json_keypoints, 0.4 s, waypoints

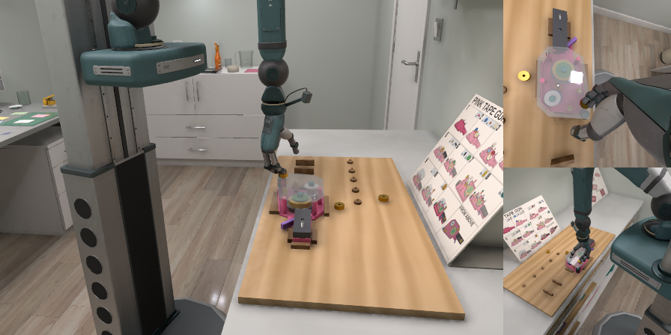R 400 131 115, 26 54 -80, -34 -72 -60, 51, tips 15 14 124, 24 80 126, 7 81 126. Base. Camera 771 -843 493, -41 84 -36, 90 43 -3
{"arm": {"points": [368.5, 65.9, 210.8, 411.9, 156.7, 136.4, 387.3, 105.3, 93.5], "thumb": [15.3, 13.8, 124.4], "index": [24.2, 79.6, 125.5], "middle": [6.9, 80.7, 125.6]}, "base": [0.0, 0.0, 0.000]}

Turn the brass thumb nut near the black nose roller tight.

{"arm": {"points": [347.7, 86.4, 205.5, 435.0, 142.7, 133.4, 381.6, 108.3, 85.7], "thumb": [15.3, 13.7, 124.4], "index": [25.1, 90.7, 125.5], "middle": [5.9, 85.6, 126.5]}, "base": [-0.1, 0.0, -0.001]}
